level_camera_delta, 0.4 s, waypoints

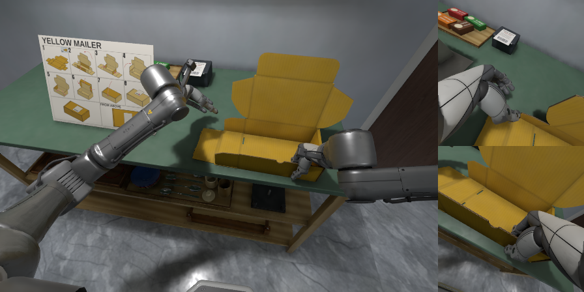R 231 543 351, -20 97 -14, 15 17 97, 0, tips 17 41 134, 25 54 135, 6 54 133, -11 53 130. L -27 461 570, 75 66 5, 36 -35 -87, 48, tips 13 -18 134, 25 -83 135, 7 -83 135, -11 -84 131. Base. Camera 561, 0 76 65, 100 0 0

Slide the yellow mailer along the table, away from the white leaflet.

R507506497499502500501t504534482i496481490m500492496r500497498 L514508531501499500499t500500500r500500500 B500500500
